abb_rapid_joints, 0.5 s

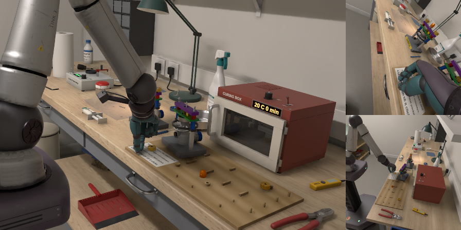R joints -28 22 -23 126 86 32 -117, 437 141 28, 0 0 -100, 64 77 0, 5, tips 15 36 124, 24 56 126, 7 55 126, -10 40 62, -21 40 56. Torso joints 665. Base. Camera -97 -702 456, 58 75 -31, 80 -59 7
MoveAbsJ [-28.3,22.5,-23.1,125.5,85.6,32.2,-117.0], vmax, fine, tool0;
g_MoveTo 4.7;
Set_thumb [14.8,36.2,124.4];
Set_index [23.7,56.5,126.1];
Set_middle [6.6,55.3,125.6];
Set_ring [-10.1,40.1,61.8];
Set_little [-21.0,39.8,55.7];
Set_torso [665.2];
Set_base [0.0,0.0,0.0];

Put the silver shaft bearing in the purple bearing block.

MoveAbsJ [-35.2,8.6,-29.5,119.7,53.5,34.4,-80.3], vmax, fine, tool0;
g_MoveTo 0.0;
Set_thumb [15.6,43.9,122.4];
Set_index [22.8,50.8,123.7];
Set_middle [6.3,51.5,124.1];
Set_ring [-10.0,41.4,58.1];
Set_little [-21.1,39.8,53.3];
